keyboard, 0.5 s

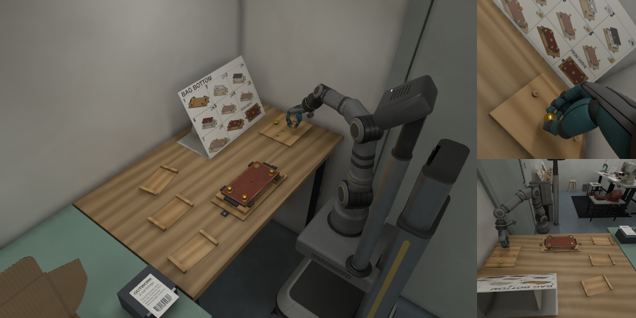R 250 938 1329, 1 100 0, -82 0 58, 9, tips 12 29 105, 20 51 106, 5 51 105. Base. Camera 1006, 1 65 76, 100 -1 0

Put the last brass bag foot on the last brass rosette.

> a39 r8 s57 q19 x9
